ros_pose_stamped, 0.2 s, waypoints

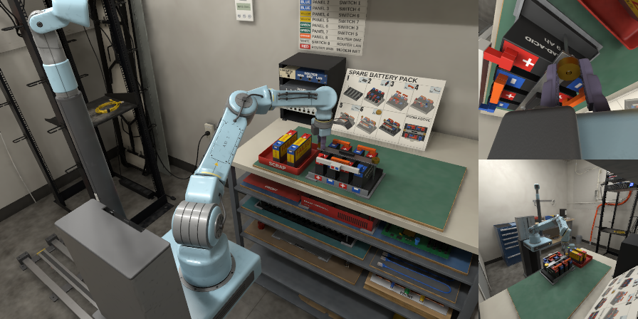R 698 -55 132, 0 0 -100, 70 72 0, 25. Base. Camera -374 -536 836, 64 54 -54, 60 -80 -9
pose: {position: {x: 0.6975, y: -0.0554, z: 0.1321}, orientation: {x: 0.375, y: 0.927, z: -0.001, w: 0.000}}
gripper: {position: 0.0248}
base: {forward: 0.0000, left: 0.0000, turn_left: 0.000}

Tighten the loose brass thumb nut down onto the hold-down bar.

pose: {position: {x: 0.6964, y: -0.0549, z: 0.1331}, orientation: {x: 0.375, y: 0.927, z: -0.001, w: 0.000}}
gripper: {position: 0.0000}
base: {forward: 0.0000, left: 0.0002, turn_left: 0.000}
